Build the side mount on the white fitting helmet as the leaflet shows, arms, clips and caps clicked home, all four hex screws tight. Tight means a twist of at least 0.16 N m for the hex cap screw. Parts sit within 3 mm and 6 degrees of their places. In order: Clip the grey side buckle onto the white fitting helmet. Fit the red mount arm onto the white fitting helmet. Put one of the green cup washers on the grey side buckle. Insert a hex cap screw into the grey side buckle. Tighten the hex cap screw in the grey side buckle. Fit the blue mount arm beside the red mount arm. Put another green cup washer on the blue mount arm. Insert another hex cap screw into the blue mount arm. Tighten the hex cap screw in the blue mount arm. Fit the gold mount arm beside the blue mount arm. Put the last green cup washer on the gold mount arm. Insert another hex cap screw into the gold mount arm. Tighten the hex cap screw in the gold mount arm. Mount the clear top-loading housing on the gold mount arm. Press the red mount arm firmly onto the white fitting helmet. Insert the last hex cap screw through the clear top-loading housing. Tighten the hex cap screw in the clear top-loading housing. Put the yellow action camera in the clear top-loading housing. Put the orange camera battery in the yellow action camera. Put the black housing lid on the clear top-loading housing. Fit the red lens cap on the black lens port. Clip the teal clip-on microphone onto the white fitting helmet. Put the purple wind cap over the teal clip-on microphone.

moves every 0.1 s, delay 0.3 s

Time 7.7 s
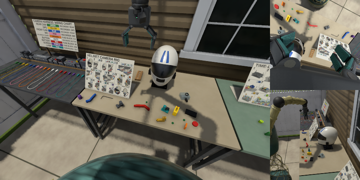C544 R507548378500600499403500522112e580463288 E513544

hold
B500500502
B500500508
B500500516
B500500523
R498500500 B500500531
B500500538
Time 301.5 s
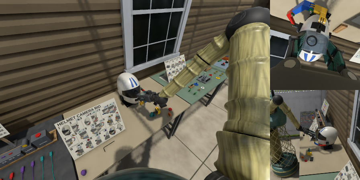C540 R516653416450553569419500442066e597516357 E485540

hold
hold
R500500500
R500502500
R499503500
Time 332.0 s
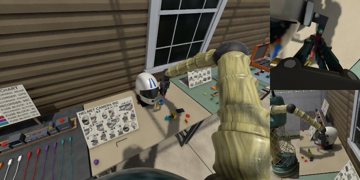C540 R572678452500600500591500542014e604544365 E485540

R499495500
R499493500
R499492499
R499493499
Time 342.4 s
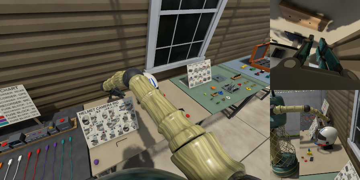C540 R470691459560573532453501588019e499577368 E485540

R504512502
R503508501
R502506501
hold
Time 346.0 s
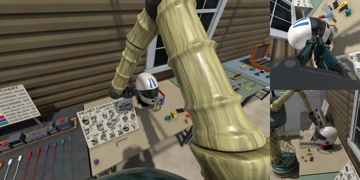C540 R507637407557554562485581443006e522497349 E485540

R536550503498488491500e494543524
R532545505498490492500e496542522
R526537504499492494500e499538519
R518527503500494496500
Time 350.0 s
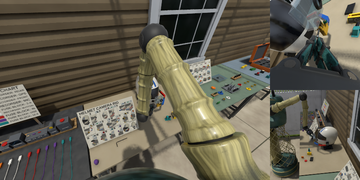C540 R538675407540547579531574440006e520528366 E485540

hold
hold
hold
R499500500
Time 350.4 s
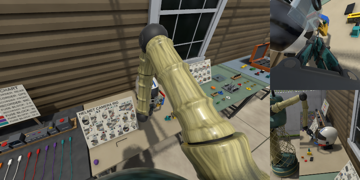C540 R538675407541547578531574440006e519528366 E485540

hold
R499500500
R498501500
hold
R499502501
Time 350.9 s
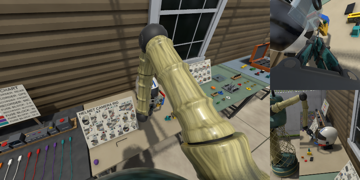C540 R538675407541547578531574440006e519528366 E485540

R499502502
R499502503
R500502503
R502501503
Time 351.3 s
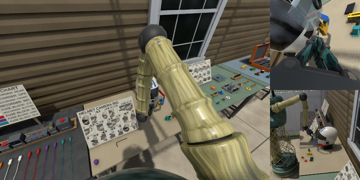C540 R537676407541546578531574440006e518529366 E485540

R504501504500499501500
R499500501500500500500
R498500500500500500500
hold
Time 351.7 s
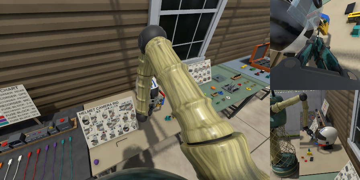C540 R538676408541546578531574440006e519529367 E485540

R499500500
hold
hold
R499501501500499501500
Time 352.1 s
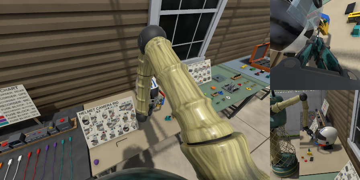C540 R537676408541546579531574440006e518529366 E485540

R498501501
hold
R499501502
R500501503
R503501503
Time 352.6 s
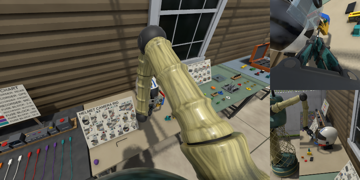C540 R537676408541546579531574441006e518530367 E485540

R504500504
R499500500500500500500
hold
R499500500
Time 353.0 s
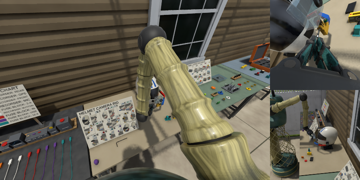C540 R538677408541546579531574440006e518530367 E485540

hold
hold
hold
R500500501500499500500
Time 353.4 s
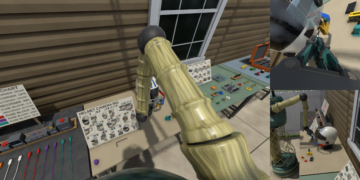C540 R537677408541546579531574440006e518530366 E485540

R499500501
hold
hold
R500500501
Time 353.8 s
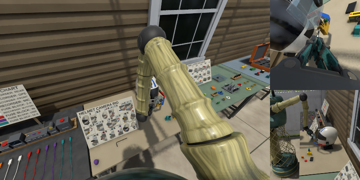C540 R537677408541546579531574441006e518530366 E485540

R502500502
R504500503
R505500504
R500500500500500500500
R498500500
hold
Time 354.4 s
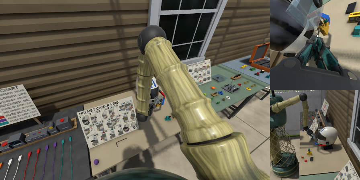C540 R538676409541546579531574441006e518530367 E485540

hold
hold
hold
R499500501
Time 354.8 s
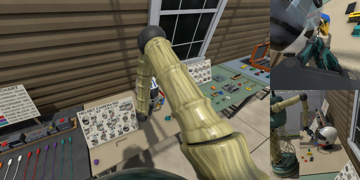C540 R538676408541546579531574440006e518529366 E485540

R499501501500499500500
R499501501
R499501502
R499502503
R500502503
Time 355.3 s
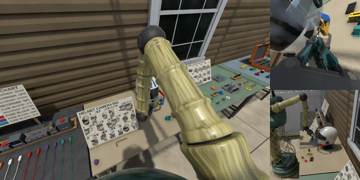C540 R538677409541546579531574441006e518530366 E485540

R503501504
R505501504
R499500500500500500500
hold
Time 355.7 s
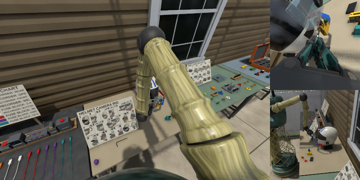C540 R538677409541546579531574441006e517530367 E485540

hold
R500500500
R500500500
hold
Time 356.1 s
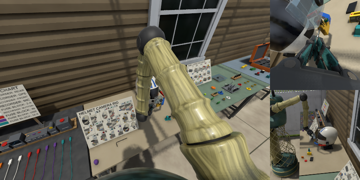C540 R537677409541546579531574441006e517530366 E485540

R499500500500499501500
hold
R499500500
hold
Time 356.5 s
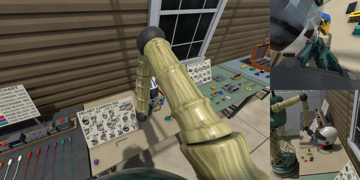C540 R538677409541546579531574441006e517530366 E485540

R500499500
hold
R502499500
R504499501
R505499502
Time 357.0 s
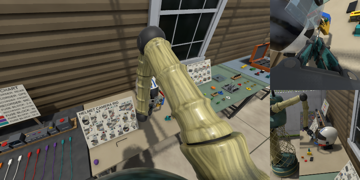C540 R537677409540546579531574441006e517530366 E485540

R505500503
R499500500
hold
hold
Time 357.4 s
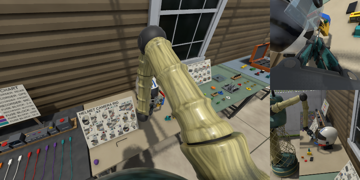C540 R539677409540546579531574441006e518530367 E485540

hold
hold
hold
hold
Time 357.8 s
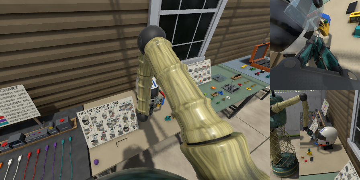C540 R538677409540546579531575441006e518530366 E485540

R500499499
R500498498
R500498498
R500498497
R500497496
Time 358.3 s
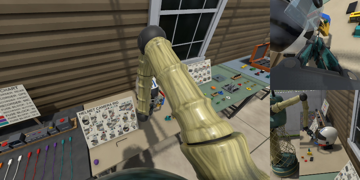C540 R538677409540546579531575441006e518530366 E485540

R500497496500501499500
R500497496
hold
hold
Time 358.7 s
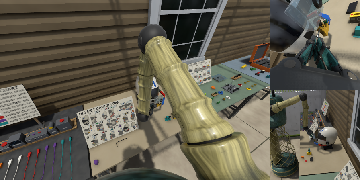C540 R539676408539547579531574441006e518529366 E485540

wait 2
R501498497
R501497496
R502497495
R502497496
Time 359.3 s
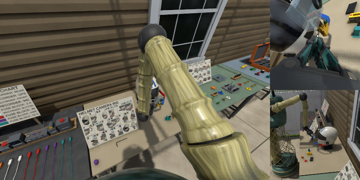C540 R539676408540547579531574441006e518528366 E485540

R502497497
hold
hold
R501499499
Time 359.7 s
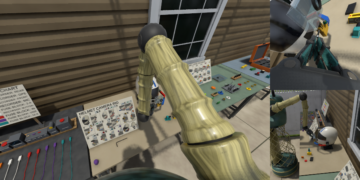C540 R539675407539547579531574441006e518528365 E485540

R501500499
R500500500
R500501501
R500501501
